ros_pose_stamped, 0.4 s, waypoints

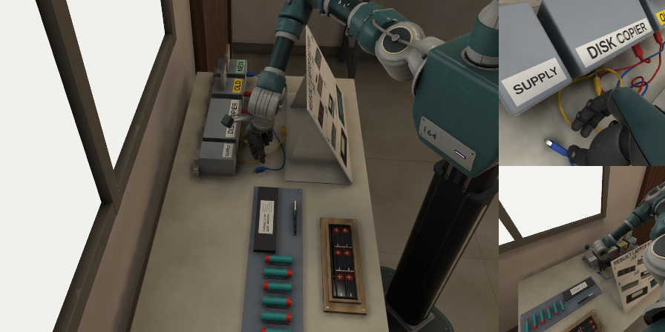R 240 -428 37, 0 35 -94, -26 -90 -34, 17, tips 15 31 125, 24 63 125, 6 62 125, -10 40 66, -21 39 60. Base. Camera 826 385 1012, -39 -58 -71, -83 55 1
pose: {position: {x: 0.2398, y: -0.4284, z: 0.0371}, orientation: {x: -0.975, y: 0.128, z: 0.022, w: 0.179}}
gripper: {position: 0.0166}
thumb: {thumb_x: 0.0147, thumb_y: 0.0310, thumb_z: 0.1245}
index: {index_x: 0.0237, index_y: 0.0628, index_z: 0.1254}
middle: {middle_x: 0.0065, middle_y: 0.0624, middle_z: 0.1252}
ring: {ring_x: -0.0097, ring_y: 0.0402, ring_z: 0.0656}
little: {little_x: -0.0213, little_y: 0.0387, little_z: 0.0596}
base: {forward: 0.0000, left: 0.0000, turn_left: 0.000}

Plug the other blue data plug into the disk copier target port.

pose: {position: {x: 0.2432, y: -0.4296, z: 0.0326}, orientation: {x: -0.976, y: 0.120, z: 0.024, w: 0.179}}
gripper: {position: 0.0168}
thumb: {thumb_x: 0.0148, thumb_y: 0.0306, thumb_z: 0.1245}
index: {index_x: 0.0237, index_y: 0.0622, index_z: 0.1254}
ring: {ring_x: -0.0098, ring_y: 0.0403, ring_z: 0.0657}
little: {little_x: -0.0207, little_y: 0.0387, little_z: 0.0591}
